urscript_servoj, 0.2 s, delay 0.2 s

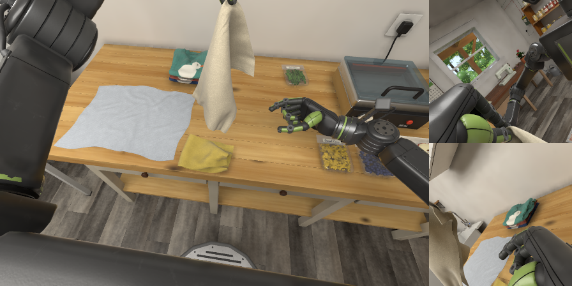R joints 34 55 -48 100 142 -36 -2, 465 -106 1029, -29 94 -17, 95 30 1, 34, tips 15 13 124, 15 81 125, 6 44 74, -10 40 66, -22 39 59. L joints 97 14 -58 41 142 -110 -69, 488 42 1285, -31 -41 -86, 51 69 -51, 0, tips 16 -42 126, 16 -56 127, 7 -45 63, -10 -43 56, -22 -41 51. Torso joints 470. Base. Head 8 56. Camera 107 9 1427, 54 8 -83, 14 -99 0
servoj([0.5921, 0.9603, -0.8370, 1.7403, 2.4817, -0.6287, -0.0265]) # right
rq_move(165) # right
set_thumb([0.015, 0.013, 0.124]) # right
set_index([0.015, 0.081, 0.125]) # right
set_middle([0.006, 0.044, 0.074]) # right
set_ring([-0.010, 0.040, 0.066]) # right
set_little([-0.022, 0.039, 0.059]) # right
servoj([1.6986, 0.2402, -1.0145, 0.7212, 2.4856, -1.9246, -1.1977]) # left
rq_move(255) # left
set_thumb([0.016, -0.042, 0.126]) # left
set_index([0.016, -0.056, 0.127]) # left
set_middle([0.007, -0.045, 0.063]) # left
set_ring([-0.010, -0.043, 0.056]) # left
set_little([-0.022, -0.041, 0.051]) # left
set_torso([0.470])
set_base([0.000, 0.000, 0.0000])
set_head([0.1405, 0.9765])

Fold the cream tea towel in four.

servoj([0.6373, 1.0016, -0.8506, 1.8727, 2.4469, -0.4248, 0.1325]) # right
rq_move(160) # right
set_thumb([0.015, 0.012, 0.124]) # right
set_index([0.015, 0.082, 0.125]) # right
set_middle([0.006, 0.043, 0.075]) # right
set_little([-0.021, 0.039, 0.059]) # right
servoj([1.6988, 0.2397, -1.0145, 0.7203, 2.4856, -1.9251, -1.1981]) # left
set_thumb([0.017, -0.064, 0.118]) # left
set_index([0.020, -0.031, 0.117]) # left
set_little([-0.021, -0.041, 0.052]) # left
set_base([0.000, 0.000, -0.0002])
set_head([0.1386, 0.9765])
